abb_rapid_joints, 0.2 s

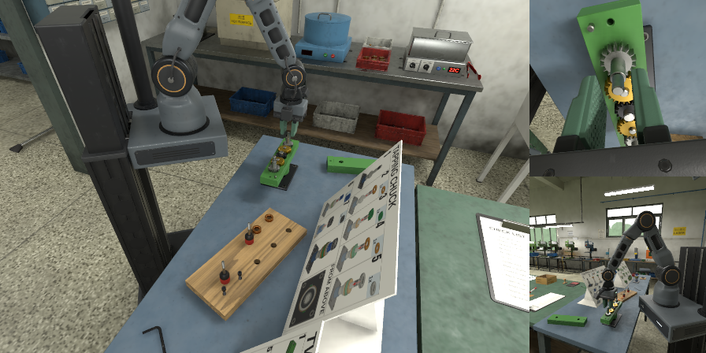R joints 13 22 131 0 28 -68, 388 -77 139, 0 0 -100, 81 -58 0, 24. Torso joints 587. Base. Camera 80 -898 645, 21 75 -63, 97 -26 1
MoveAbsJ [13.2,21.5,130.8,0.1,27.8,-67.6], vmax, fine, tool0;
g_MoveTo 24.3;
Set_torso [586.6];
Set_base [0.0,0.0,0.0];

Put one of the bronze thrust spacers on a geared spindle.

MoveAbsJ [15.7,16.6,131.9,0.1,31.6,-69.0], vmax, fine, tool0;
g_MoveTo 42.3;
